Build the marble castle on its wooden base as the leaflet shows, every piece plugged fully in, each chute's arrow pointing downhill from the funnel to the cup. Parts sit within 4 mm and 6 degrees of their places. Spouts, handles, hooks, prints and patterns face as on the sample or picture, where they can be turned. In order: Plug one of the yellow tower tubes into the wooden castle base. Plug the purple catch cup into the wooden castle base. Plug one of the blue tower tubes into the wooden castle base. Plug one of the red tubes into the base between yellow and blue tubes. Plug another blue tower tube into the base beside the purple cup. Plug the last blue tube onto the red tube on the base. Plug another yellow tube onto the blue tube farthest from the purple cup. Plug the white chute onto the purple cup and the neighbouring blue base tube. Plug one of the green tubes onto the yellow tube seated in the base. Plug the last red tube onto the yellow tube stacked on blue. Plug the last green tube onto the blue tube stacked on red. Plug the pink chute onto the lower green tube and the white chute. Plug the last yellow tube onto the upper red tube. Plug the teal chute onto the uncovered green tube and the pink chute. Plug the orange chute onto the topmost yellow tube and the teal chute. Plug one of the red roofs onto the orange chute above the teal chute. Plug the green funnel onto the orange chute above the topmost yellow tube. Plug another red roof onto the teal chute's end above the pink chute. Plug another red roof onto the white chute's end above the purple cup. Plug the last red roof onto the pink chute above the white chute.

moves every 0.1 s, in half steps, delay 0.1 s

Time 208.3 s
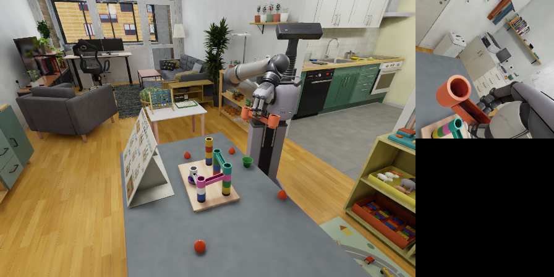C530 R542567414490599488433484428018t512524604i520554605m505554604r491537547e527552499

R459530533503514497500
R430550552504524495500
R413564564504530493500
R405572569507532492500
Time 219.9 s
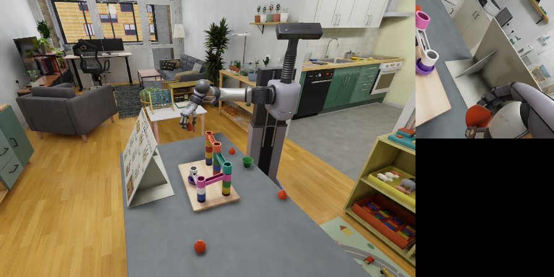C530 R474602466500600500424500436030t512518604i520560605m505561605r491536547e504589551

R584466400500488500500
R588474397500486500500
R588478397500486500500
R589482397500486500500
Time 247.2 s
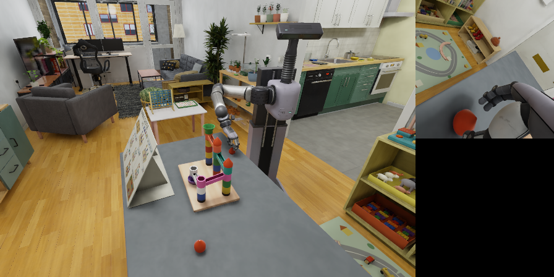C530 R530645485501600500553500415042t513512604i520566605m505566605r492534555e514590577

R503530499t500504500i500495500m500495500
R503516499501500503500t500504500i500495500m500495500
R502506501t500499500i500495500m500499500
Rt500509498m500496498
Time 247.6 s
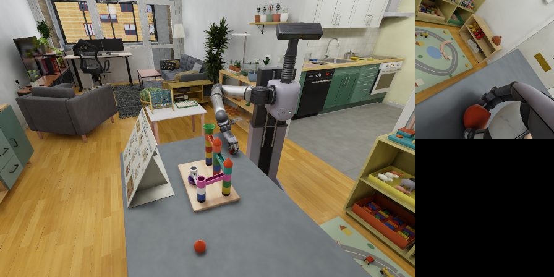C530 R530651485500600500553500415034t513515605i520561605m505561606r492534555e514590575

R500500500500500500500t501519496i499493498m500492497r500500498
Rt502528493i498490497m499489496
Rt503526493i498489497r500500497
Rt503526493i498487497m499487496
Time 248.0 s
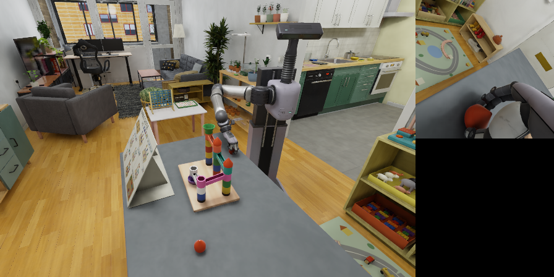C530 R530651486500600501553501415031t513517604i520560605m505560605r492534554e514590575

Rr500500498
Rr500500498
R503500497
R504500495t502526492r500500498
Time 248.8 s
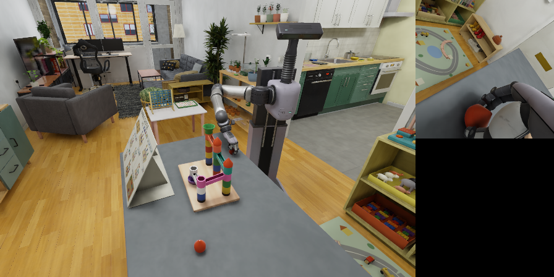C530 R530651485500600501553501415030t513517604i520560605m504559605r492535548e513590575

R501472498
R501440498t501525492r500501499
R503400499
R503376499
R503362499
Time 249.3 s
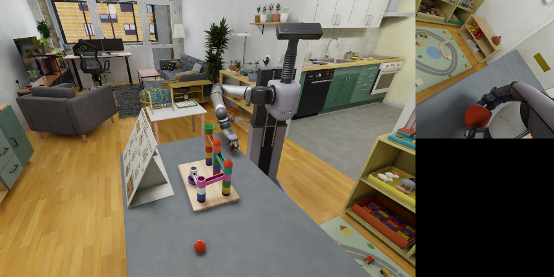C530 R530644485500600501553500415030t513517604i520560605m504560605r492535548e514589576

R502356501
R503356499
R503354499
R505356491500498500500
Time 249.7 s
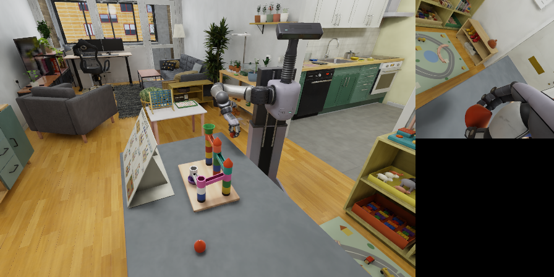C530 R530621485500600501553501415030t513517604i520560605m504560605r492536547e514588576

R510356484500496500500
R517360470500494500500
R522366455500490500500
R531382432501484498500e453488351
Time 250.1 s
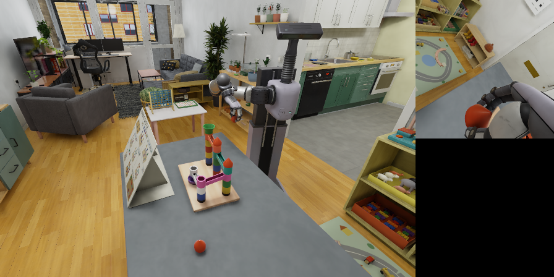C530 R531597483499600500554501416030t512517604i520560605m504560605r492536547e509586567

R539398416501480498500e462496325
R540418412501480498500e478496328
R536436424500484500500e492490356
R525458449499490502500
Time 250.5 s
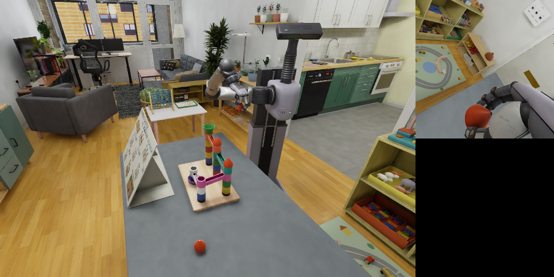C530 R536580472500600501562500422030t512517604i520560605m504560605r492536547e503584541

hold
hold
hold
hold
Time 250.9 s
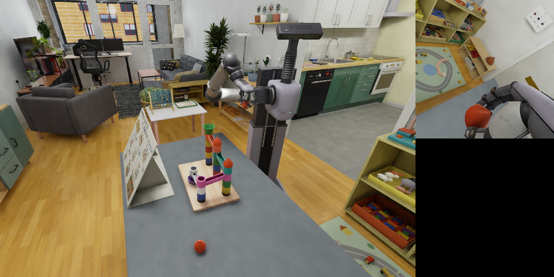C530 R539575465500600501565501424030t512517604i520560605m504560605r492536547e504583530

hold
B498499501
B492496505
B483491511
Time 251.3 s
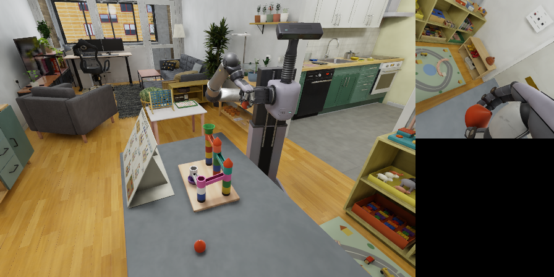C530 R539575465500600501566501425030t512517604i520560605m504560605r492536547e504583530

Ri498486496m501487496r500501499 B474486517
B466481522
B458477527
B451473532
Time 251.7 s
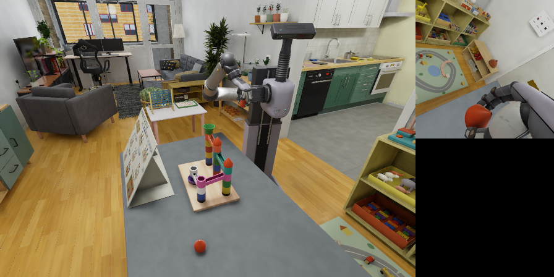C530 R537575472500600501569501428030t512517604i520560605m505560606r492537547e499583534

B446470536
B442467538
B440465540
B438464541
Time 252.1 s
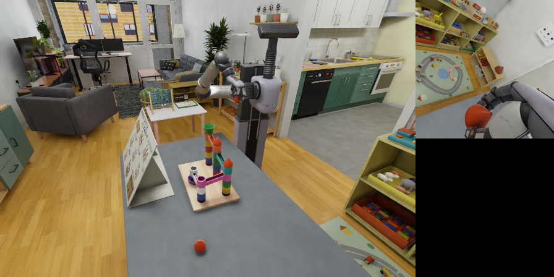C530 R531575487499600501576501436030t512517604i520560605m505560606r492537546e488583543

B437464542
B438465541
B440466540
B444468538
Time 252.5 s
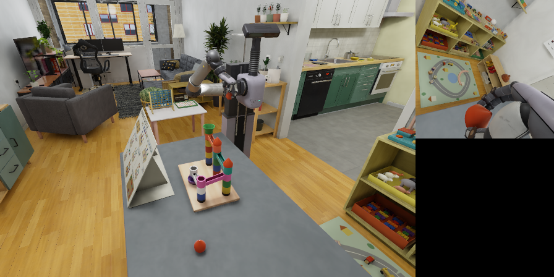C530 R523575502500600500584501445030t512517604i520560605m505560606r492537546e473583553

B448471535
B454475530
B460478526
B468482521
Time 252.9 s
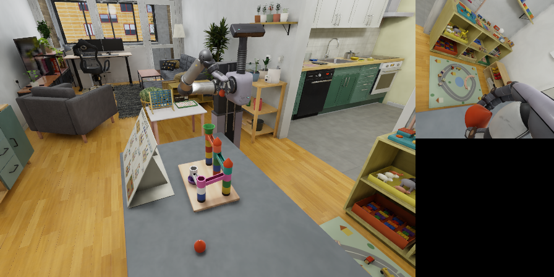C530 R515575513500600500588500453030t512517604i520560605m505560606r492537546e460583559

R505500497 B477487515
B486493509
hold
B498497502
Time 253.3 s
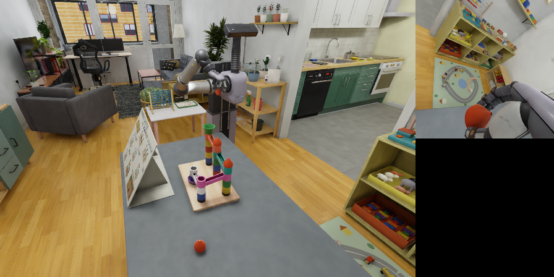C530 R511575518500600500590500457030t512517604i520560605m505560606r492537546e453583562

B497494502
B494489505
B492485506
B490480508
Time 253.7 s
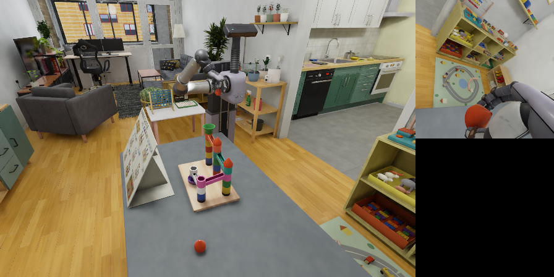C530 R509575517499600500591501458030t512517604i520560605m505560606r492537546e451583562

B488476510
B486471512
B484467514
B482464515
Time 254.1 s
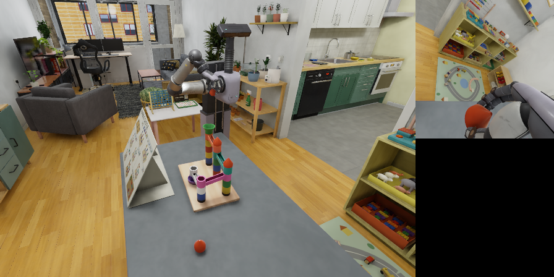C530 R501575515499600500592501461030t512517604i520560605m505560606r492537546e443583559

B480461517
B478457518
B476453520
B475449521
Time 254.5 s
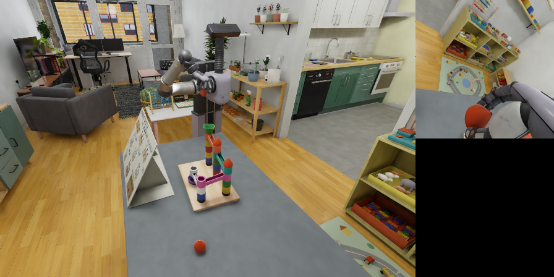C530 R488575513499600500594501465030t512517604i520560605m505560606r492537546e428583553

B474446523
B472443524
B471441525
B470439525
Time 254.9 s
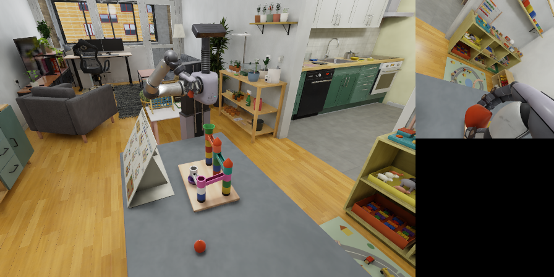C530 R471575508499600500596501471030t512517604i520560605m505560606r492537546e409583545

B469436526
B468434527
B467433528
B467432529
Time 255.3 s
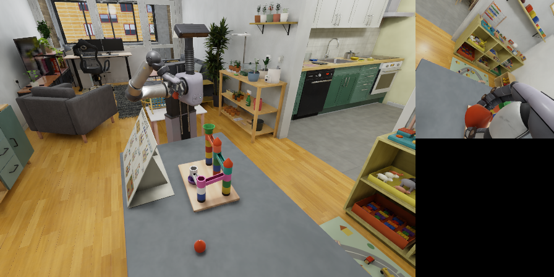C530 R451575502499600500598501479030t512517604i520560605m505560606r492537546e387583534

B466430529
B466429530
B466429530
B466429530
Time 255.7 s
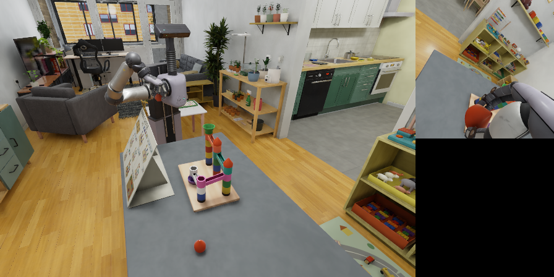C530 R430575493499600500599501487030t512517604i520560605m505560606r492537546e364583519

B466428529
B465429529
B466430529
B466431529
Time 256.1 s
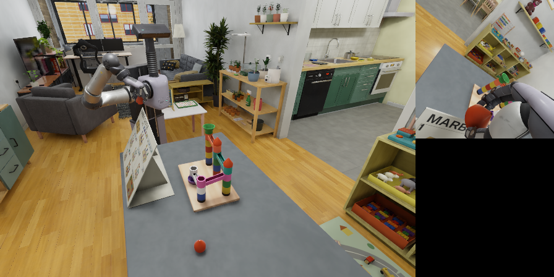C530 R410575482499600500600501496030t512517604i520560605m505560606r492537546e342583502

B467431529
B468433528
B469435527
B469437526
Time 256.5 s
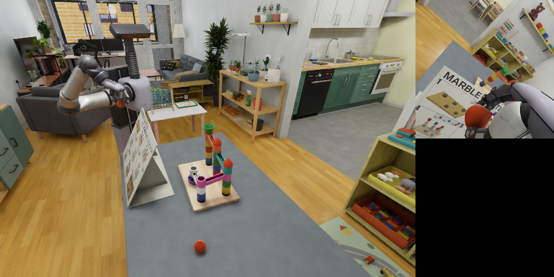C530 R391575470499600500600501504030t512517604i520560605m505560606r492537546e322583484

B470439526
B471441525
B473444523
B474447522
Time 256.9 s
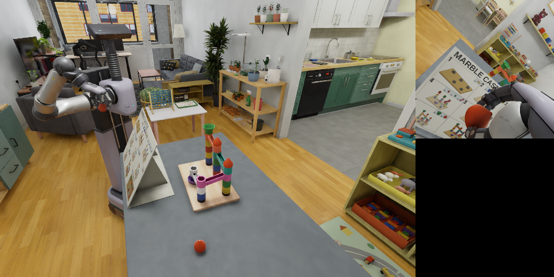C530 R376575458499600500599501511030t512517604i520560605m505560606r492537546e305583467

B476451521
B477454520
B479458518
Rt503525493i499486496m500487495 B481461516
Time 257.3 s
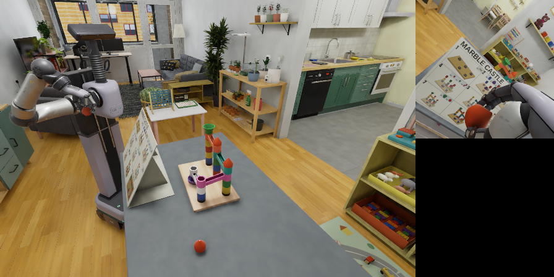C530 R363575446499600500598501518030t512517604i520560605m505560606r492537546e290583448

B483465514
B484469513
B486473512
B488477510
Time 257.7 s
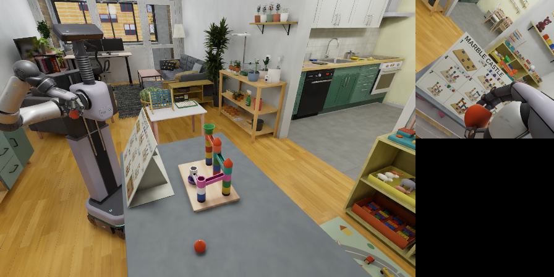C530 R356575439499600500598501521030t513517604i521559605m506559605r492537546e284583440

B491482508
B493486506
B495490504
hold
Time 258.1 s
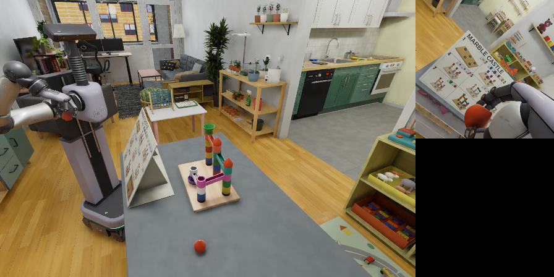C530 R353575435499600500597501523030t513517604i521559605m506559605r492537546e280583434

B500497502
B501493507
B503484515
B505475523
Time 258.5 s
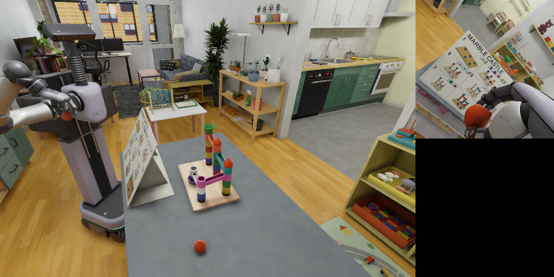C530 R353574435499600499597501525030t513517604i521559605m506559605r492537546e279583432

B507466530
B508458537
B510451544
Rt504526492 B512446550
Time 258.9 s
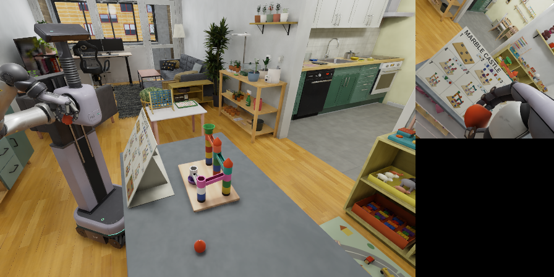C530 R360575424499600500594501533030t513517604i521559605m506559605r492537546e286583418

B514441556
B515436560
B516432563
B517430565
